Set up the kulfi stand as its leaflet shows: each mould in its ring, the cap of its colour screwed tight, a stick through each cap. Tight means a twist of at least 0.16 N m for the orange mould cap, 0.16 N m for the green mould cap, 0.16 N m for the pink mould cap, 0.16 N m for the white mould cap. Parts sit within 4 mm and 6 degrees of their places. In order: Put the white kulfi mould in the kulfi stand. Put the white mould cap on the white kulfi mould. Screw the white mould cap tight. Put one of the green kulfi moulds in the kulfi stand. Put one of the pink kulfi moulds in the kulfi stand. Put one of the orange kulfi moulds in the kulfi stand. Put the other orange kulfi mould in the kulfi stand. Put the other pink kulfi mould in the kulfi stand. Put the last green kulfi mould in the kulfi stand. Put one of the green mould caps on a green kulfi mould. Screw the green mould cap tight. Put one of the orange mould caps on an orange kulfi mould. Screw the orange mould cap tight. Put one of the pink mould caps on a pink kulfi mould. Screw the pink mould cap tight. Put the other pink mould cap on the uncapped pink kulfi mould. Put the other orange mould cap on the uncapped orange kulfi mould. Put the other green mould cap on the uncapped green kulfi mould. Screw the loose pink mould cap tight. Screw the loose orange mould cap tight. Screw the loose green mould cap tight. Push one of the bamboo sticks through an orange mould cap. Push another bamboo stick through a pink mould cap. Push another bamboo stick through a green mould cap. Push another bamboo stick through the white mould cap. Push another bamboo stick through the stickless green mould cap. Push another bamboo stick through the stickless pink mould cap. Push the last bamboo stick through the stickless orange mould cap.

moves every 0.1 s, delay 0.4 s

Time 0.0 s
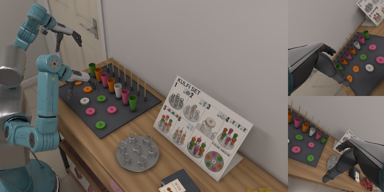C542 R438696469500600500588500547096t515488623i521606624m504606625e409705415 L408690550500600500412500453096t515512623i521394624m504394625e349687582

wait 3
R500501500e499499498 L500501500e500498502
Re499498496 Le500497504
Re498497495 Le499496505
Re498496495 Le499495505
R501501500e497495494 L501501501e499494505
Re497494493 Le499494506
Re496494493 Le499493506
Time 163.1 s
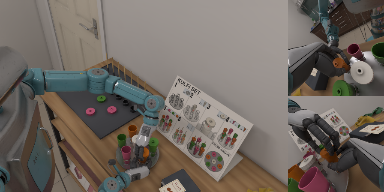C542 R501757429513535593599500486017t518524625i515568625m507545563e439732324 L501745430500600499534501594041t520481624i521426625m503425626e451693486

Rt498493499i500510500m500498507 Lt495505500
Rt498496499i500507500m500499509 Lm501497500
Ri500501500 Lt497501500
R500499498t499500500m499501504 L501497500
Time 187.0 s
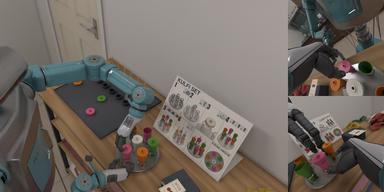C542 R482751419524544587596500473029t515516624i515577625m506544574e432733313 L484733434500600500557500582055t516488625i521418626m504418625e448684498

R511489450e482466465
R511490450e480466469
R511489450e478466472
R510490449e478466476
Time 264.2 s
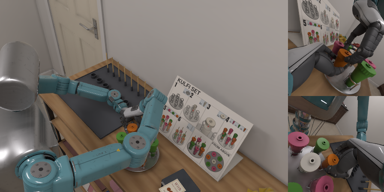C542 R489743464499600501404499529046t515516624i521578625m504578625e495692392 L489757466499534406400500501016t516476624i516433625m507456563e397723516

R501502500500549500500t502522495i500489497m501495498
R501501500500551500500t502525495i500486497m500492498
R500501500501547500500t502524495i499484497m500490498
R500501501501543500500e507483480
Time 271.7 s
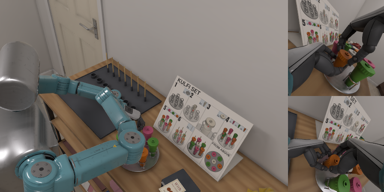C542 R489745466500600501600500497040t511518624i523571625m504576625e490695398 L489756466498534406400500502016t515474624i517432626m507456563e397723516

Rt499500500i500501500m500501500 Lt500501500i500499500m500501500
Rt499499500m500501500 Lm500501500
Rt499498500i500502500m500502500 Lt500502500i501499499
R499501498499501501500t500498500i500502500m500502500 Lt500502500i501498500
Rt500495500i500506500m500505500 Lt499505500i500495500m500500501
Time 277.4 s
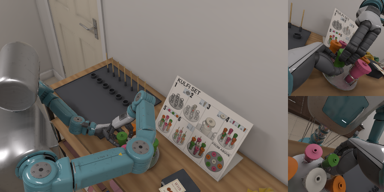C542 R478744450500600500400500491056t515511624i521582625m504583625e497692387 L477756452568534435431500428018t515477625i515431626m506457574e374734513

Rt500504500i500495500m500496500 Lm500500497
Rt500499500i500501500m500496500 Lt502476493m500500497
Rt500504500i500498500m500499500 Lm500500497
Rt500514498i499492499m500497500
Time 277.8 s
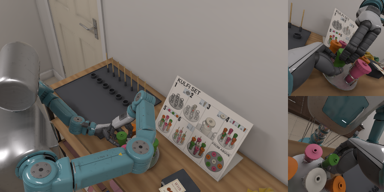C542 R478744450500600500400500491046t515516624i521576625m504578625e497692387 L477756452568534435431500428015t515475624i516432626m506457571e374734513

Rt501523495i499486497m500495498 Lm500500497
Rt501524494i499485496m500493498
Rt501524494i500483496m500491498 L500501500m500500497
R500500500500502500500 L500502500
R500501500500511500500e505498490
R500501500500523500500 Lm500499499
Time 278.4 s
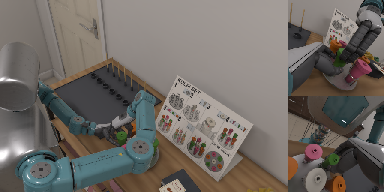C542 R478744450500600500400500491042t515518624i521574625m504576625e497692387 L477756452568534435431500428015t515475624i516432626m506457566e374734513

R500501500500539500500
R499501500501550500500e513500454 L500501499
R500501500501553500500
R500501501501551501500
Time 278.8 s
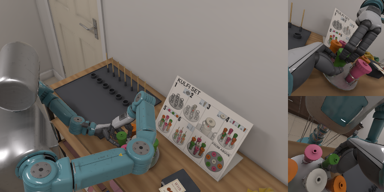C542 R478744450501600500400501498041t515519624i522574625m504576625e498692385 L476756453568534435431500428015t516474624i516432626m506457564e373734513

R500501501500547501500 L500501500
R500501501500544500500
R500501501500541500500t503523495m500491498
R500502500500541500500
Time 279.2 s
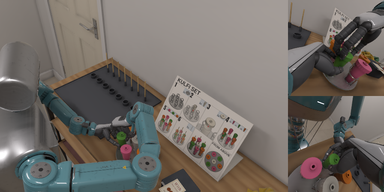C542 R477744450501600500419501559040t514519624i522574625m504576625e503691368 L477756452568534435431500428015t516474624i516432626m506456563e374734513

R500502501500543500500
R501501501500546500500
R501501501500551500500
R501501501500556500500
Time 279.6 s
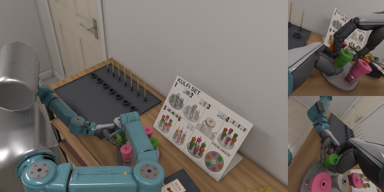C542 R477744451500600499472501596041t514519624i522574625m504576625e505687360 L477757452568534435431500428015t516474624i517432626m506456563e374734513

R501501501500558500500
R501501501500553499500t502515497i499490498m500494498
R501501501499542499500t500503500i500498500m500499500e485510539
R500501500499529500500t500499500i500501500m500501500e490500527
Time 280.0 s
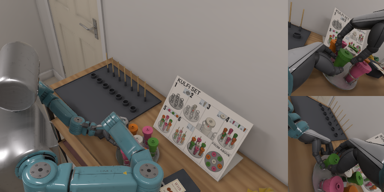C542 R477744451500600500537500593041t515519624i522574625m504576625e504691364 L477757452568534435431500428016t516474624i517432626m506456563e374734513

R500501499499514500500t500499500i500502500m500502500
Rt500499500i500502500m500502500
Rt500498500i500502500m500503500
R500498500500497500500t500494500i500506500m500505500
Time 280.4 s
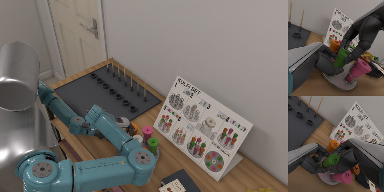C542 R477744452500600501590500543042t515518624i522574625m504576625e498698381 L477757452568534435431500428016t516474624i517432626m506456563e374734513

R499494501500491500500i499506500m500503500e505487496
R500492500500481500500t500497500i499504500e510482486
R500495499500465500500i499501500e513487470
R499499499500453500500e514494457
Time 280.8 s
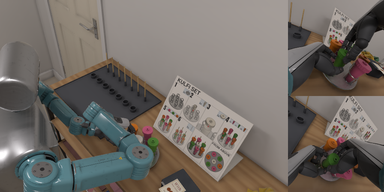C542 R477745451500600500595500531046t515516625i522577625m504578625e497698385 L477757452568534435431500428016t516474624i517432626m506456563e374734513

R500499499500449500500
R500499499500448500500
R500500499500449501500
R500500499500451501500
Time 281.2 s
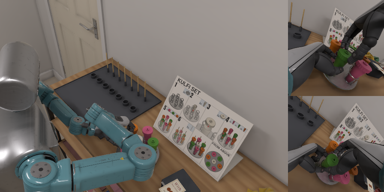C542 R477742451500600500582500557055t515512625i521582625m504581625e501692378 L476757452568534435431500428016t516474624i517432626m506456563e374734513

R501500499501454501500
R501499500501457501500
R502499500501459501500
R501499501500459501500
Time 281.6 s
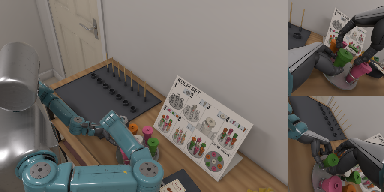C542 R477742451501600499521501598055t515512625i521582625m504581625e504689362 L477757452568534435431500428016t516474624i517432626m506456563e374734513

R501500500500457500500
R500500500500453500500
R500500500500449500500
R501500500500448500500
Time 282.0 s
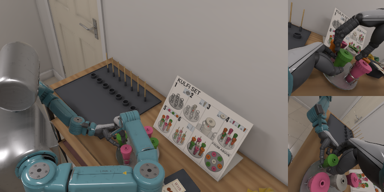C542 R477742450501600500458501591055t515512625i521582625m504581625e505686360 L477757452568534435431500428016t516474624i517432626m506456563e374734513

R501502500500452500500t500504500i500496500m500496500
R500505500500465500500t500505500i500495500m500495500
R500507500499479500500t500505500i500495500
R501505500499491499500t500505500i500495500m500495500
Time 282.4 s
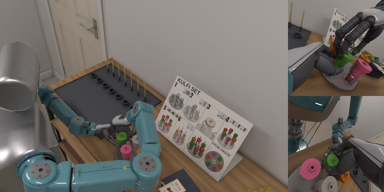C542 R477742450500600500410500544055t515512625i521582625m504581625e503691372 L477757452568534435431500428016t516474624i517432626m506456563e374734513

R501502500500501499500t500499500i500495500m500495500
R500501500500514499500i500495500m500498500e506498487
R500501500500527499500t500506499i500497499
R500501500500542500500t501517498i499493499m501497499
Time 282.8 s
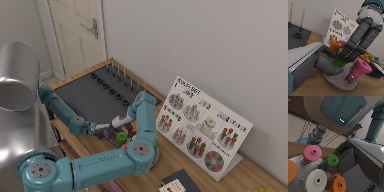C542 R477744450499600500400499493047t515515625i521578625m504577625e498692386 L477757452568534435431500428016t516474624i517432626m506456563e374734513

R500501500500551500500t502526495i499488497m501493498e513498454
R500501500500553500500i499486497m501492498
R500501500500551500500t503524494i499484496m500490497
R500501501501547501500
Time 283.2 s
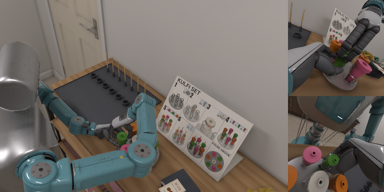C542 R477744450500600500401500511045t515514625i521574625m504575625e499692382 L477757452568534435431500428016t516474624i517432626m506456563e374734513

R500501501501543501500
R499501500501541500500i499484497
R499501500501542500500
R500501501500543500500
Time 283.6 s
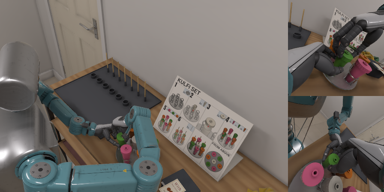C542 R477744450501600499434502575042t515518624i521574625m504576625e504690365 L477757452568534435431500428016t516474624i517432626m506456563e374734513

R500501502500547501500
R500502502501552500500
R501501502501556500500
R501501501500557500500 Lt503477492m500499500
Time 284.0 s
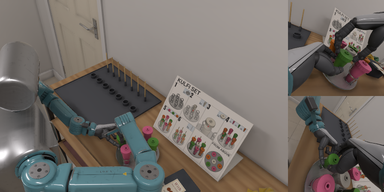C542 R477744450501600499490501599041t516519624i522574625m503575625e505687359 L477757452568534435431500428016t516474624i517432626m506456563e374734513

R501501501500551499500e484514546
R500501500499540499500e487502538
R500501500499526499500e492495526
R500501500499512499500
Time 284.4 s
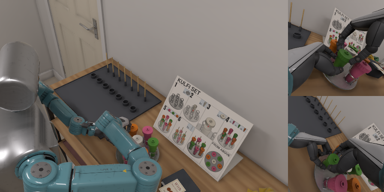C542 R477744451499600500559500581041t516518624i522574625m503575625e502694369 L477757452568534435431500428016t516474624i517432626m506456563e374734513

hold
hold
Rt501518497i499488498m501493499
Rt500506499i500496499m500497499
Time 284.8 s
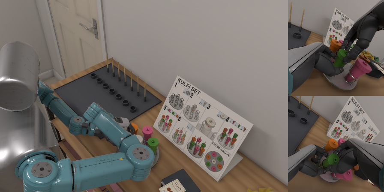C542 R477744452500600500594500534041t516518624i522574625m503575625e497697384 L477757452568534435431500428016t516475624i517432626m506455563e374734513

Rt500499500i500501500m500501500
Rt500499500i500501500m500501500
R500500499t500498500i500502500m500502500
Rt500498500i500502500m500502500
Rt500495500i500505500m500505500
Ri499505500
Rt499497500m501503500
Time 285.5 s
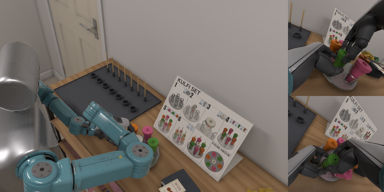C542 R477745452500600500595500531045t516516624i522577626m503577625e497696385 L477757452568534435431500428016t516475624i517432626m506455563e374734513

Ri499501500
R500500501500499500500
R500496501500493500500
R500493500500485500500
R500495499500470500500e513487473
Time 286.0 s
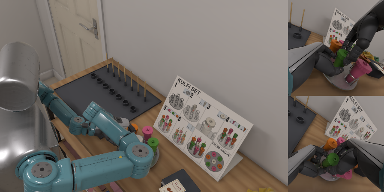C542 R477745451500600500595500531055t516512624i521582626m504582625e497696385 L477757452568534435431500428016t516475624i517432626m506455563e374734513

R500498499500456501500e515485460
R500500499500449501500
R499500499501448500500
R499500498501449500500e507486465
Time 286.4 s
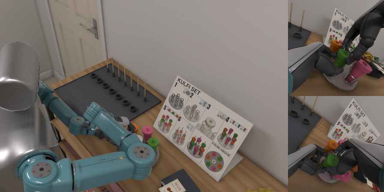C542 R477743452500600500589500546055t515512624i521582626m504582625e498695383 L477757452568534435431500428016t516475624i517432626m506455563e374734513

R500500498500450501500
R501499499500454501500e503478487
R501499500501459501500
R502499500501461501500
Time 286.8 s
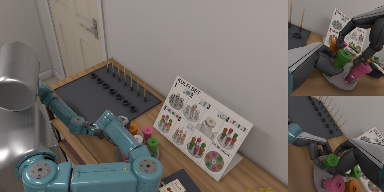C542 R477743451501600499535500594055t515512624i521582626m504582625e504690366 L477757452568534435431500428016t516475624i517432626m506455563e373734513

R502500500500461501500e499512507
R501500500500459500500e496528516
R500500500500455500500
R500500499500451500500
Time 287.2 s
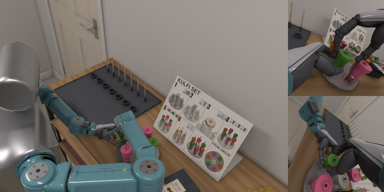C542 R477743450501600500471501596055t515512624i521582626m504582625e505682360 L477757452568534435431500428016t516475624i517432626m506455563e374734513

R500500500500449500500
R501500500500448500500t500502500i500499500m500499500
R501503500500458500500t500506500i500495500m500495500
R501507500500472499500e490498527
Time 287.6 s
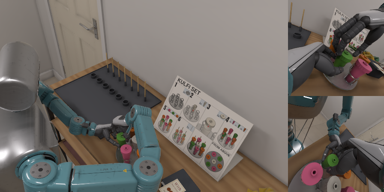C542 R477743450500600500420500561055t515512624i521582626m504582625e504690366 L477757452568534435431500428016t516475624i517432626m506455563e374734513

R500507499499485499500t500505500i500495500m500495500
R500503500499495499500t500499500i500494500m500495500
R500501500500508499500i500494500m500495500
R500500500500520499500i500494500m500500499
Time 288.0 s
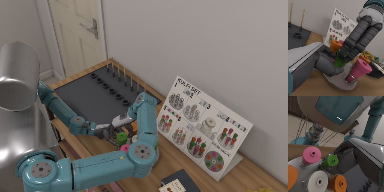C542 R477743450499600501400499499050t515515624i521579626m504579625e499693383 L477757452568534435431500428016t516475624i517432626m506455563e374734513

R501501500500535500500t500501500i500499500m500499500
R500501500500548500500t501510499i500496499m500497499e514499457
R500501500500553500500t501516498i500491498m500494499
R500500501500552500500t501519497i499487497m500493498 Lt501477494i502525491
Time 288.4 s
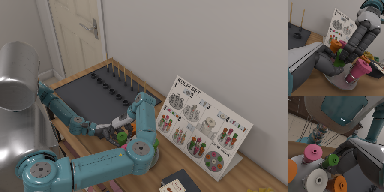C542 R477745450500600500400500499045t515514624i521573626m504575626e498692386 L477757452568534435431500428016t517474624i517432626m506455563e373734513

R500500501501548500500m500492498
R500501501501544500500t501518497i499486497m500491498
R500501500500542500500
R500501500500542500500
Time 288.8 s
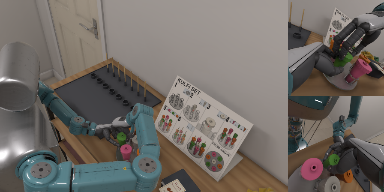C542 R477745450501600499422501562042t515517624i522572626m504575625e503692370 L477757452568534435431500428016t517474624i517432626m506455563e374734513

R500501501500543500500
R501501501500544500500
R501501501501549499500
R502501501500555499500
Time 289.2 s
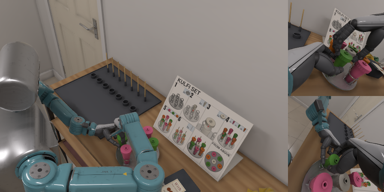C542 R477745451500600499475501597041t515517624i521572625m504575625e505688360 L477756452568534435431500428016t516475625i515433625m506455563e374734513

R502501501500558499500
R502501500500556499500
R502501498500546499500e485510540
R502501497499534499500e490497531
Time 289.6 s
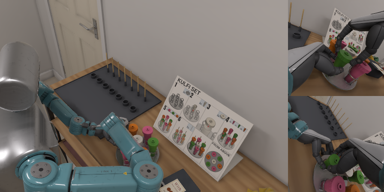C542 R477745451499600500541500591041t514517624i521571625m504575625e504692363 L477756452568534435431500428016t516475625i515433625m506455563e374734513

R502501496498520499500t505516497i498491497m500489497
hold
hold
Rt507517497i498491498
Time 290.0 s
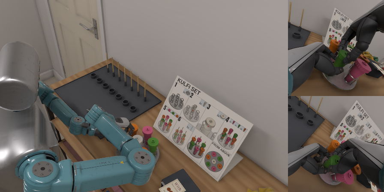C542 R477745453499600502591500542039t512519624i522569625m504576626e498699380 L477756452567534434430500428016t515475625i515433625m506455563e374734513

hold
Rt507516497i498492498 Lt502477493i504523492
Rt503508499i499496499m500495499 Lt501489497i502511497
Rt499500500i500500499m500500501 Lt500501500i500499500
R501500498t499499500i500501500m500501500
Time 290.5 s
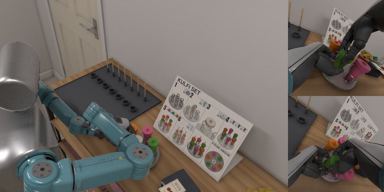C542 R477745452500600501595500533038t512519624i522568625m504576625e497698385 L477756451567534434430500429017t515475625i515433625m506455563e374734513

Rt498498500i500501500m500502500 Lt499501500i499497500
Rt499498500i500502500m500502499 Lt500501500i500497500
Rt499496500i500503500m500503500 Lt500502500i500496500
Rt501495500i499511500m500506500 Lt499507499i500492500m500501505
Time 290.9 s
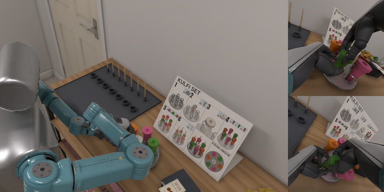C542 R477745452500600500595500532040t514518624i522570625m504577626e497698385 L476757452567534434430500428019t516478625i515433625m506455563e374734513

Rt502496500i498512500m500504500 Li500493500m500500506
Ri499509500m500502500 Lt499504499m500500506
Rt502499500i499502500m500499500 Lt501500500m500500506
R500497500e501494501 L498499502t500499500m500501505
